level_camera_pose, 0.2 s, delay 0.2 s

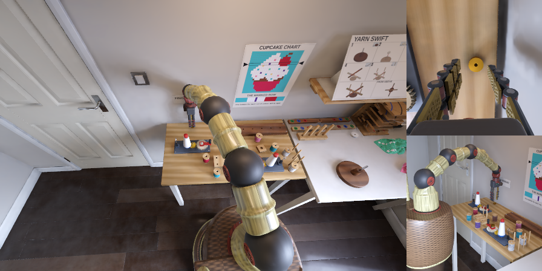R -78 912 748, 0 100 0, -5 0 100, 45. Base. Camera 977, 0 82 57, 100 0 0
R480728437500600500495500600045 B500500500

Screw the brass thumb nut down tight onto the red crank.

R481729437499600500495500600045
